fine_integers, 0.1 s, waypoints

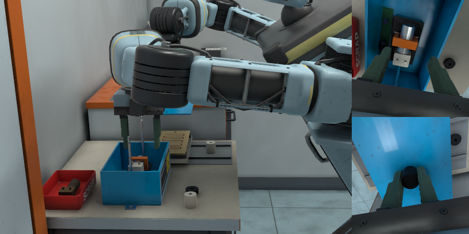R 445 -194 962, 0 0 -100, 100 -1 0, 23. L 488 36 911, 0 0 -100, -100 0 0, 60. Base. Camera 291 1144 1290, 10 -96 -27, -100 -9 -4
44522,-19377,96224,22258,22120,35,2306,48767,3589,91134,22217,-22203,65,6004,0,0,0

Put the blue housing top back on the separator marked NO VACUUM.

45464,-15194,99725,22207,22249,91,0,43830,8149,91536,22177,-22166,46,6004,-62,19,1
